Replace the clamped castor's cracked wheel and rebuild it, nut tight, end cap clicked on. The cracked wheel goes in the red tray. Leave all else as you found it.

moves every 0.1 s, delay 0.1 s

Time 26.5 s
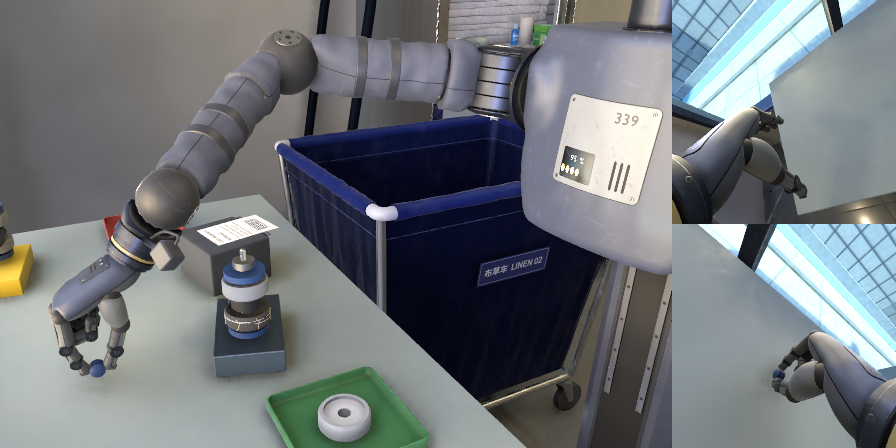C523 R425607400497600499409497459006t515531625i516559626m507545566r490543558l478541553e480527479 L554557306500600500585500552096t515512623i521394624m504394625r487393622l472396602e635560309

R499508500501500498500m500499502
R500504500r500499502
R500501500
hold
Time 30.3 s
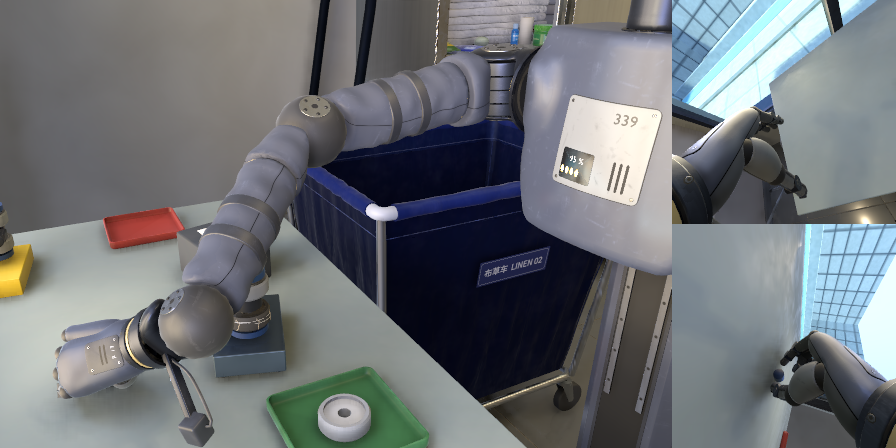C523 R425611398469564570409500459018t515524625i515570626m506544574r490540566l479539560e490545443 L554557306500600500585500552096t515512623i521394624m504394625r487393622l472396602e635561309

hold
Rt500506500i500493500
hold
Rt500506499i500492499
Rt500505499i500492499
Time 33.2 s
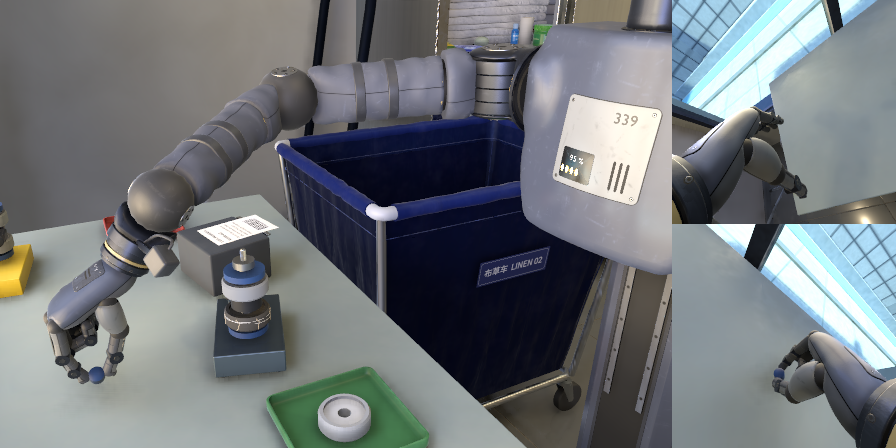C523 R426605396502600496409500459006t515531624i516559625m507545562r490543556l478542551e480542481 L554557306500600500585500552096t515512623i521394624m504394625r487393622l472396602e635561309

R499502502483500493500e501508521
R499503501483500492500
R499503500483500492500
R499505501483500492500
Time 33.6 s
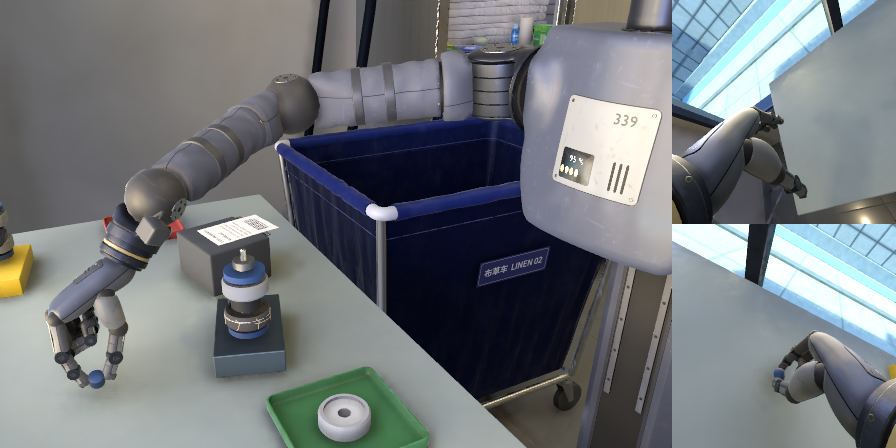C523 R426606396513595471409500459006t515531624i516559625m507545562r490543556l478542551e480546489 L554557306500600500585500552096t515512623i521394624m504394625r487393622l472396602e635561309

R499505501483500493500
R500506501483500493500
R499506501485500494500
R499505501488500495500
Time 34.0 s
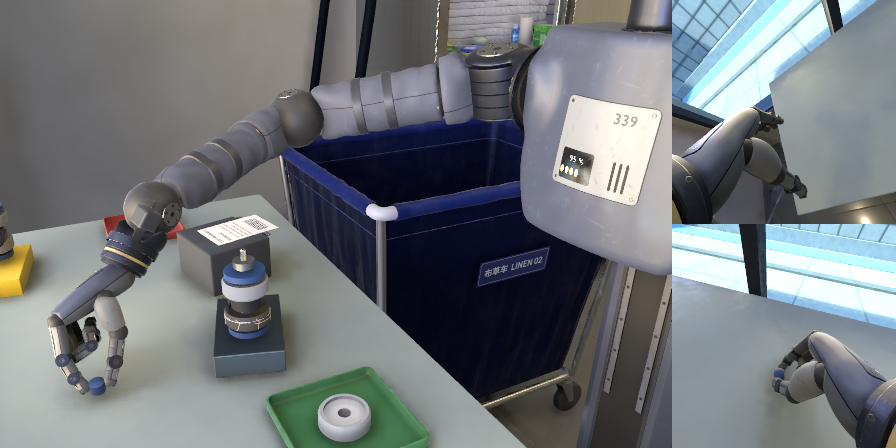C523 R426608395522584450409500459006t515531624i516559625m507545562r490543556l478542551e482554494 L554557306500600500585500552096t515512623i521394624m504394625r487393622l472396602e635561309

R499504500492500496500
R500505500495500497500
R501504500497500499500
R501504500
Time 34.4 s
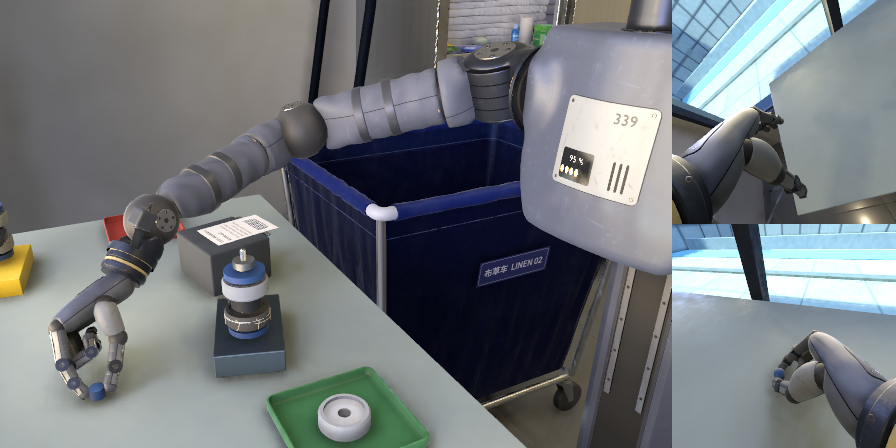C523 R426610395526578443409500459006t515531624i516559625m507545562r490543556l478542551e483557495 L554557306500600500585500552096t515512623i521394624m504394625r487393622l472396602e635561309

hold
hold
R500500500
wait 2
Rt500505499i500496499
Rt499500500i500499500
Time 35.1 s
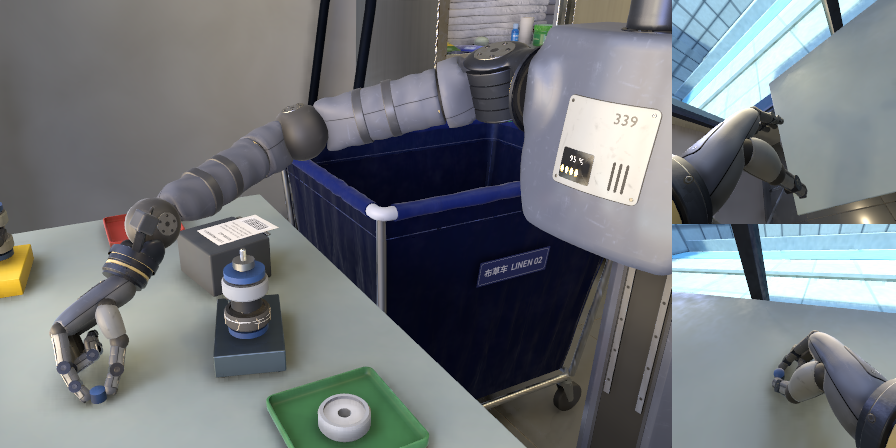C523 R426611395526578443409500459006t515531624i516559625m507545562r490543556l478542551e483558495 L554557306500600500585500552096t515512623i521394624m504394625r487393622l472396602e635561309

Rt500498500i500501500
Rt500497500i500503500
Rt500496500i500504500
Rt500493500i499509500m500500502r500499502l500499501
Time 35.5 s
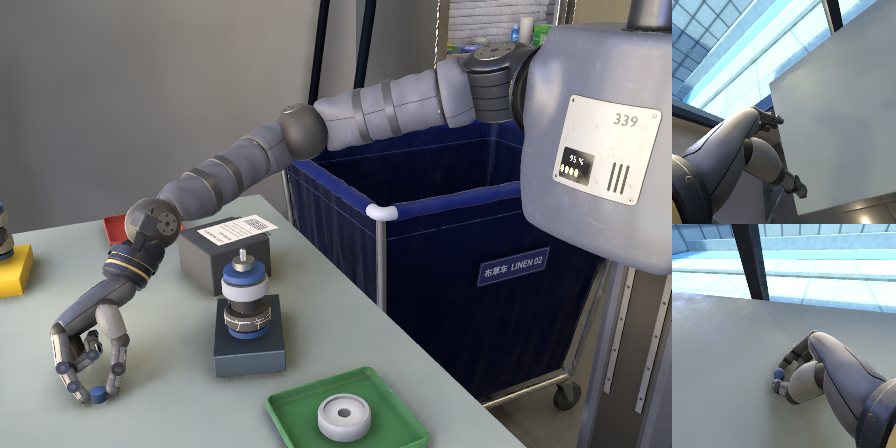C523 R426610395526578443409500459011t515528624i516563625m507545562r490543556l478542551e483558495 L554557306500600500585500552096t515512623i521394624m504394625r487393622l472396602e635561309

Rm500497504r501497503l501497503
Rt500495500m500499505r500498506l500499503
Rt500498500i500502500m500498508r500499504l500500504
Rt500501500m500500506l501499505
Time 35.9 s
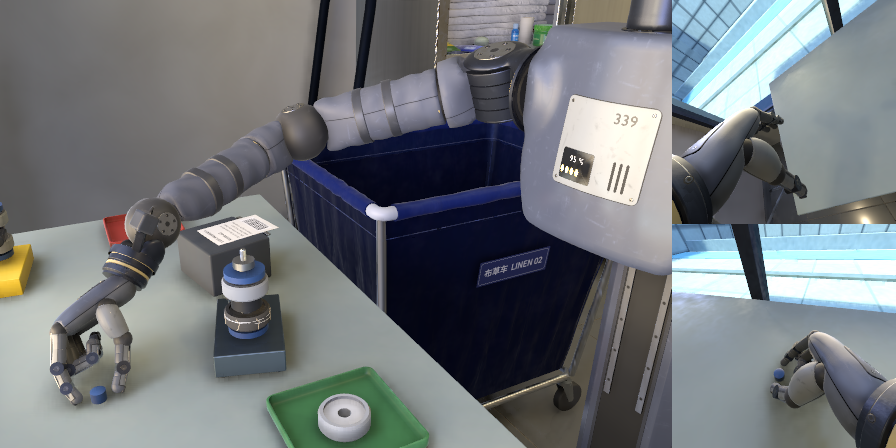C523 R426610395526578443409500459020t515522624i515570625m507543567r490540560l478540554e483558495 L554557306500600500585500552096t515512623i521394624m504394625r487393622l472396602e635561309

Rm500500502r500500502l501500503
Rm500500502r500500502
R500498500m500500502r500500502l500500502
R500496500r500500502l500499502
R500492500502500501500m500501502r500500502
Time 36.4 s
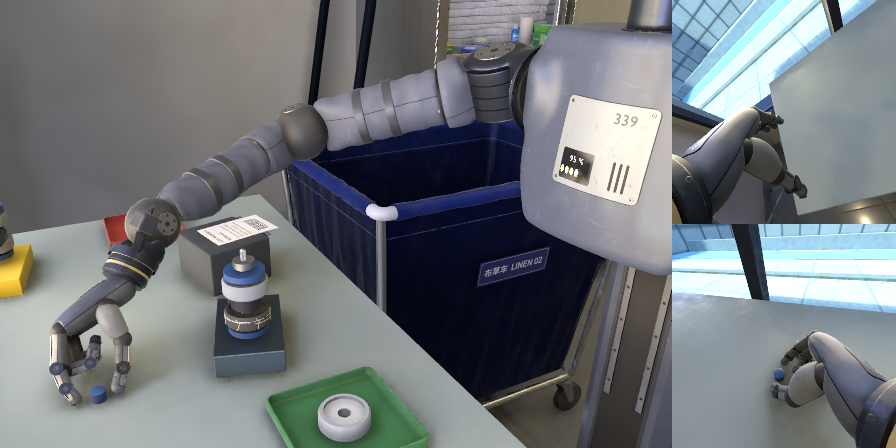C523 R426610395526578443409500459018t515523624i515571626m507543573r490540564l478540558e483558495 L554557306500600500585500552096t515512623i521394624m504394625r487393622l472396602e635561309

R500488500505500502500r500500502e495484498
R501484499509500504500
R502483498513500506500
R502484497517500507500
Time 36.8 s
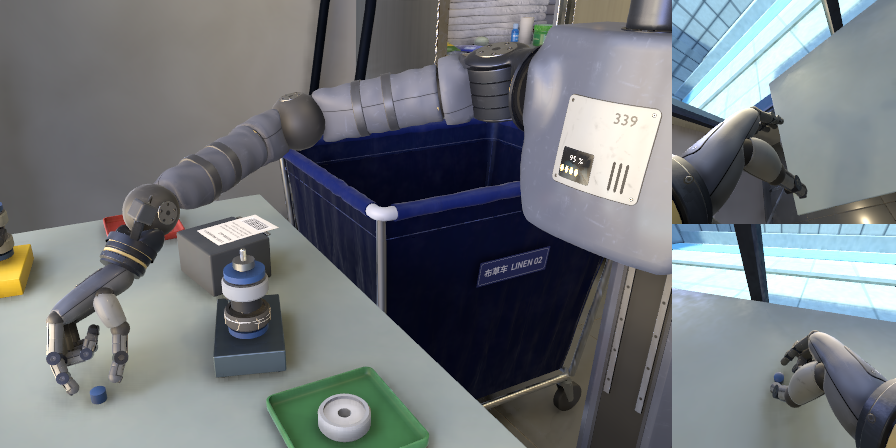C523 R426605395522584450409500459019t515523624i515571626m507543574r490540566l478539559e481550494 L554557306500600500585500552096t515512623i521394624m504394625r487393622l472396602e635561309

R501486497518500508500
R501488497518500508500
R501491497518500508500
R501493496517500508500
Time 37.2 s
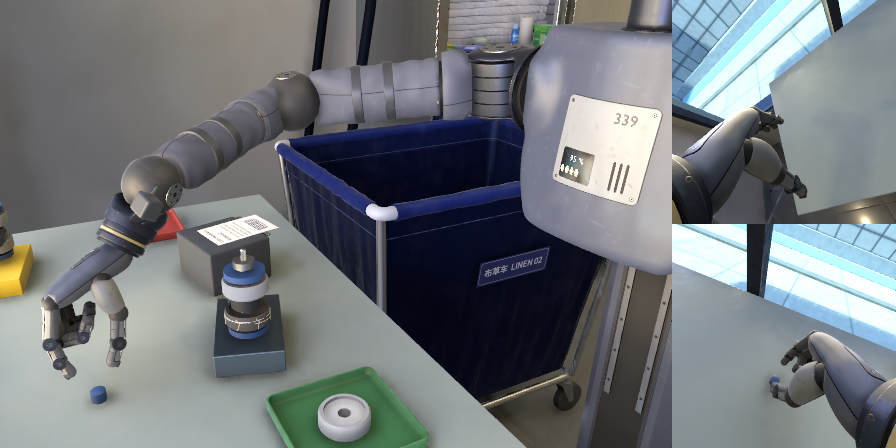C523 R426600395513595471409500459019t515523624i515571626m507543574r490540566l478539559e480543489 L554557306500600500585500552096t515512623i521394624m504394625r487393622l472396602e635561309

R502496496517500507500e499485478
R501498498515500506500e499486478
R501498498511500505500
R501499499507500503500
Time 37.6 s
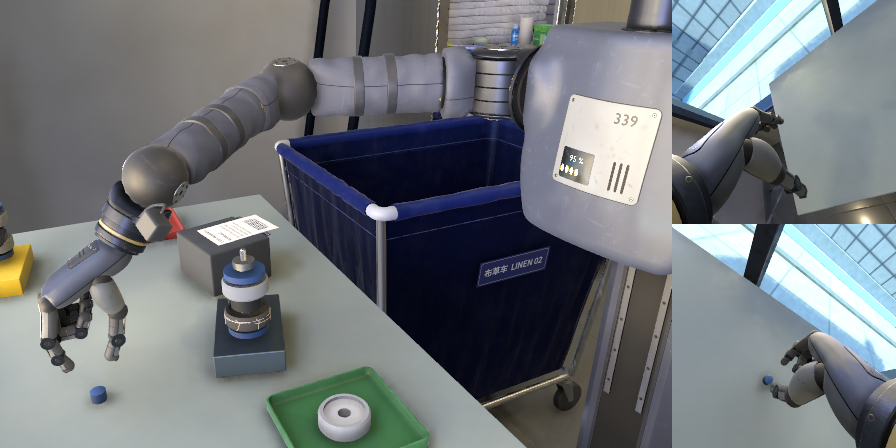C523 R426598394502600496409500459019t515523624i515571626m507543574r490540566l478539559e479536479 L554557306500600500585500552096t515512623i521394624m504394625r487393622l472396602e635560309

hold
hold
hold
Re500496500
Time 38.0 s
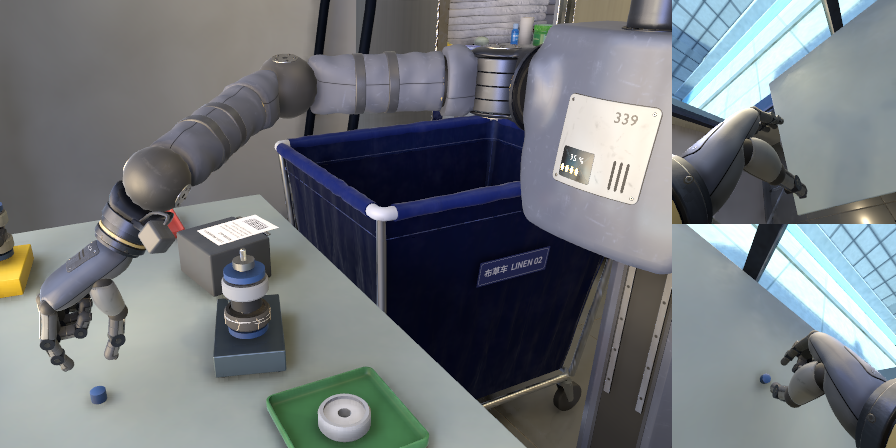C523 R426598394500600500409500459019t515523624i515571626m507543574r490540566l478539559e480536478 L554557306500600500585500552096t515512623i521394624m504394625r487393622l472396602e635560309

Re501488498
Re501481495
Re502480495
Re502481493
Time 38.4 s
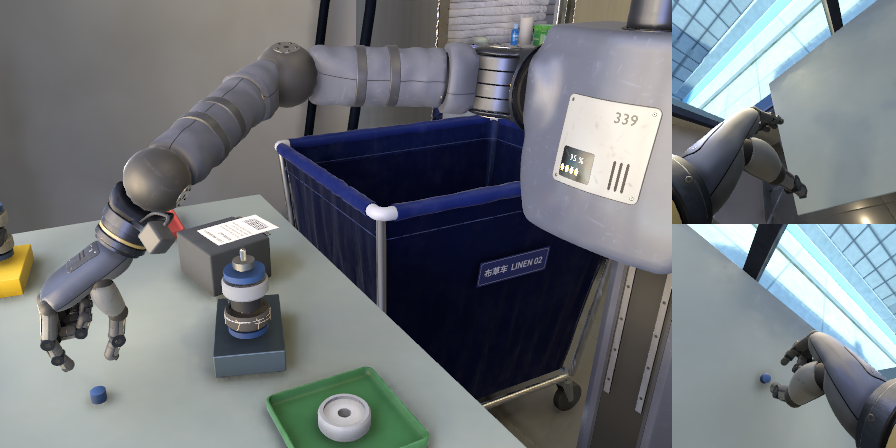C523 R426598394500600500409500459019t515523624i515571626m507543574r490540566l478539559e480529476 L554557306500600500585500552096t515512623i521394624m504394625r487393622l472396602e635561309

Re503480493
Re503481491
hold
R500500501
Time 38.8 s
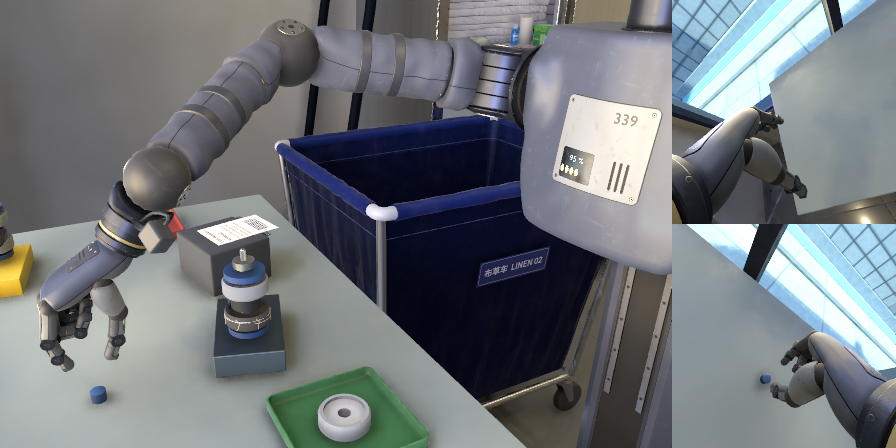C523 R426598394500600500409500459019t515523624i515571626m507543574r490540566l478539559e481523473 L554557306500600500585500552096t515512623i521394624m504394625r487393622l472396602e635561309

hold
hold
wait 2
Rt500495501i501506501m499500505
Rt499484502i502517502m498506524
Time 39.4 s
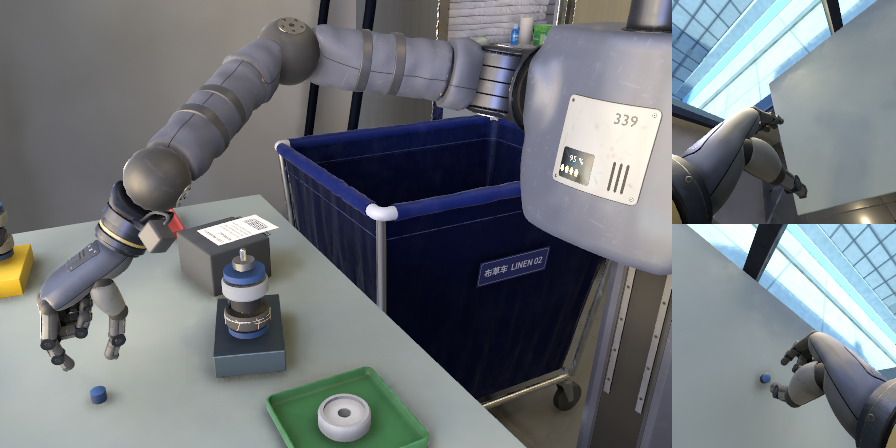C523 R426598394500600500409500459019t515523624i515571626m507543574r490540566l478539559e481523474 L554557306500600500585500552096t515512623i521394624m504394625r487393622l472396602e635561309

Rt500473500i505527500m498530544
Rt500471498i504524498m501554543
Rt500480497i502517497m503551526
Rt500490498i504509498m500532505
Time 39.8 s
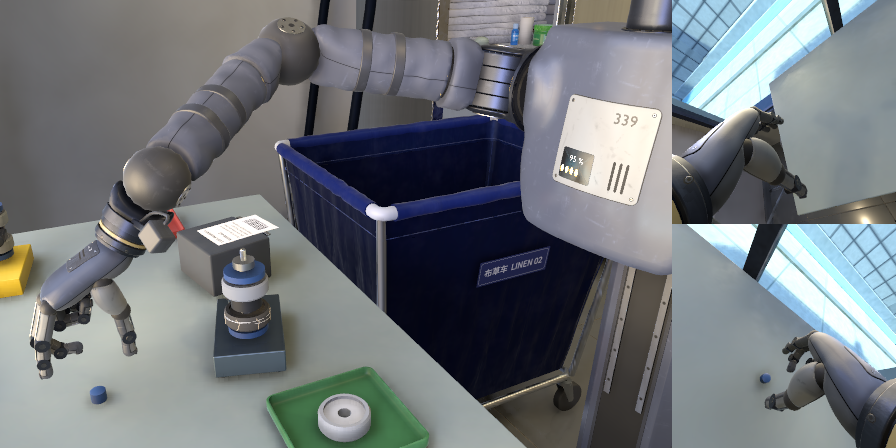C523 R426598394500600500409500459071t515498625i520597626m506571619r490540566l478539559e481523474 L554557306500600500585500552096t515512623i521394624m504394625r487393622l472396602e635561309

Rm500515499
hold
Rm500504500
R501499500500501500500t500504501i500495501m500493500
